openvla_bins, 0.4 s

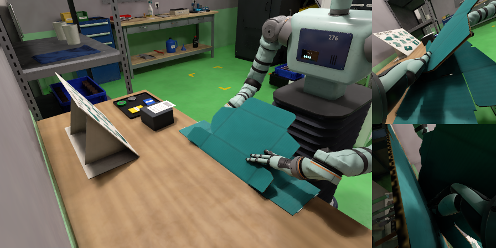R 172 74 916, -35 92 -19, 4 -19 -98, 0, tips 10 40 102, 18 40 105, 2 42 107. L 290 157 759, 8 55 83, 86 39 -34, 26, tips 47 -88 61, 22 -123 79, 3 -130 84. Base. Camera 1355, -4 -85 -52

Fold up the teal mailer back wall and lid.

128 128 128 128 128 128 0 128 128 128 128 128 128 128 128 128 112 109 112 179 118 111 71 128 129 130 128 130 129 129 129 129 128 128 128
